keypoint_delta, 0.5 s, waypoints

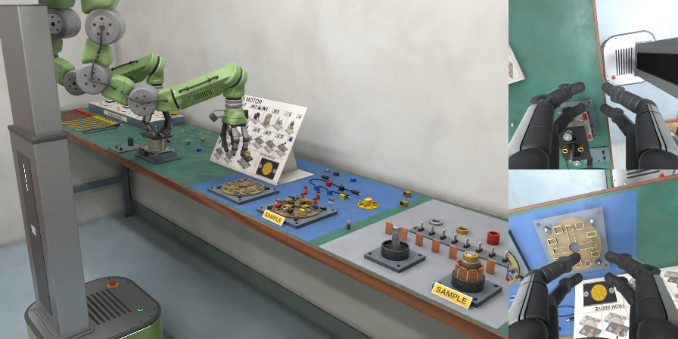R -76 499 1794, -1 100 0, -50 -1 86, 34, tips 18 -25 146, 18 25 146, -18 25 146, -18 -25 146. L -375 482 2006, 0 100 -1, -87 0 -49, 23, tips 19 19 146, 18 -20 146, -18 -19 146, -18 19 146. Base. Camera 641, 0 30 95, 100 2 0

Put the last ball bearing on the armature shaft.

R500500499502500497498500505t500500500i500501500m500499500r500500500 L500500499504500503496500499t501500500i500500500m500500500r500500500 B517385498
